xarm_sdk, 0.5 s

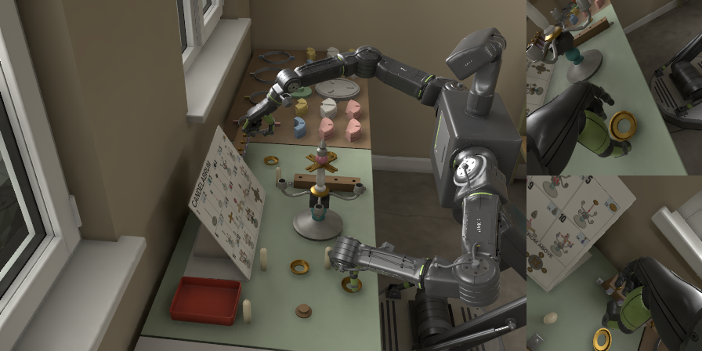R 665 -187 170, -1 0 -100, 97 25 -1, 15, tips 17 25 106, 17 66 107, 6 44 74, -10 40 66, -22 39 59. L 336 307 38, -15 -3 -99, -17 99 0, 47, tips 15 -4 124, 15 -89 125, 6 -44 74, -10 -40 66, -21 -39 60. Base. Camera 418 1376 1106, 12 -81 -57, -99 -14 -2
right.set_servo_cartesian([664.8, -187.4, 170.0, -179.6, -0.3, 104.6])
right.set_gripper_position(131)
right.move_thumb(17.1, 25.3, 106.2)
right.move_index(17.4, 66.4, 107.4)
right.move_middle(6.3, 43.9, 73.6)
right.move_ring(-9.8, 40.4, 66.1)
right.move_little(-21.6, 39.3, 59.3)
left.set_servo_cartesian([336.3, 306.5, 37.9, -179.7, -8.9, -170.2])
left.set_gripper_position(418)
left.move_thumb(14.7, -4.0, 123.9)
left.move_index(14.9, -88.9, 125.3)
left.move_middle(6.4, -43.6, 74.3)
left.move_ring(-9.7, -40.0, 65.7)
left.move_little(-21.4, -38.7, 59.8)
base.move(0.0, 0.0, 0.0)

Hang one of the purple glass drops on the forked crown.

right.set_servo_cartesian([734.2, -262.2, 122.0, -180.0, 0.2, 90.9])
right.set_gripper_position(121)
right.move_thumb(17.1, 26.5, 106.9)
right.move_index(16.7, 66.7, 107.8)
right.move_middle(6.3, 43.8, 74.4)
right.move_ring(-9.8, 40.2, 66.8)
right.move_little(-21.4, 39.3, 59.0)
left.set_servo_cartesian([336.5, 306.4, 38.1, -179.7, -8.9, -170.2])
left.set_gripper_position(414)
left.move_thumb(14.7, -3.8, 123.9)
left.move_index(14.9, -89.3, 125.2)
left.move_middle(6.4, -43.7, 74.1)
left.move_ring(-9.8, -40.2, 65.3)
left.move_little(-21.0, -39.2, 59.5)
base.move(-0.1, 0.0, 0.0)
